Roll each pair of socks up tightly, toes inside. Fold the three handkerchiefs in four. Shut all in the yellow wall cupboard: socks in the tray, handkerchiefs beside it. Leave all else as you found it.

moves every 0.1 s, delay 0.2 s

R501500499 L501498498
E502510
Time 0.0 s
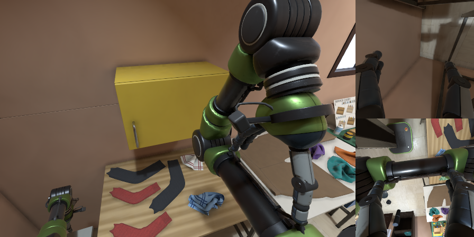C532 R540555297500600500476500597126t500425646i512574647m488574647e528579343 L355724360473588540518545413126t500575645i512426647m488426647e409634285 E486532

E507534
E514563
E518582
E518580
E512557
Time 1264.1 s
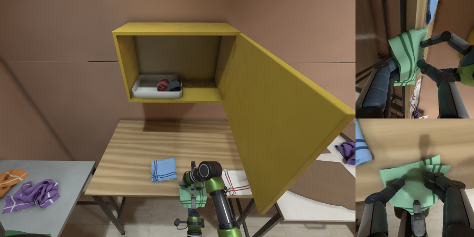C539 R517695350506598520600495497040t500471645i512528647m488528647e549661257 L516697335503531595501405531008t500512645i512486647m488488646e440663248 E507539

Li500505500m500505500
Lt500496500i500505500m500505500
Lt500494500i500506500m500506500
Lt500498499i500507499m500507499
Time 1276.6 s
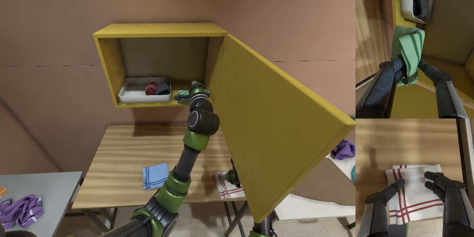C539 R567691363507585552599487507040t500471646i512528647m488528647e559663254 L515585401496542590498409542000t500510647i512493648m488493648e483642298 E507539

L500491538
L499492539
L499493540
L499495540
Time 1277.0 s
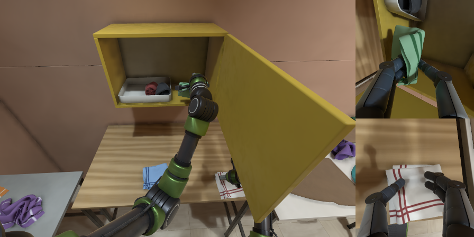C539 R567690363507585552599487507040t500471646i512528647m488528647e559663254 L516581413495543590498409542000t500510647i512493648m488493648e484636306 E507539

L499497540
L499498540
L498499540
L497499540
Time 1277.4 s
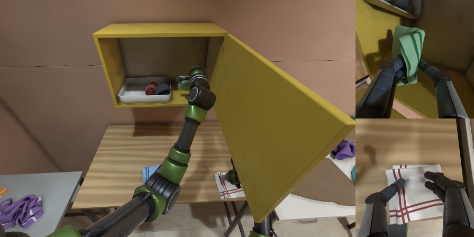C539 R567690362507585552599487507040t500471646i512528647m488528647e559663254 L516580426495543590498410543000t500510647i512493648m488493648e484629313 E507539

L497500539499501499500
L497500537
L497500535
L497502532499500500500
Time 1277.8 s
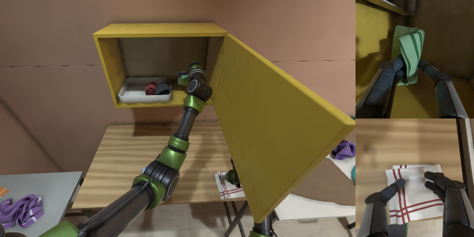C539 R567690362507585552599487507040t500471646i512528647m488528647e559663254 L516580440496543590498410543000t500510647i512493648m488493648e484621320 E507539

L497504530498500500500
L497508527497500500500
L498511524497500500500
L498509515
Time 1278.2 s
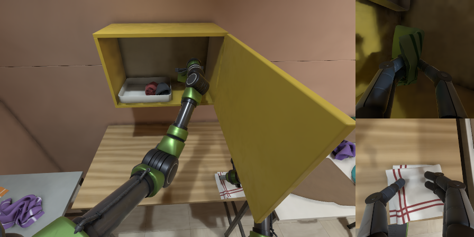C539 R567690362507585552599487507040t500471646i512528647m488528647e559663254 L515581452496544590498410544000t500510647i512493648m488493648e483612325 E507539

L498504507
hold
hold
hold
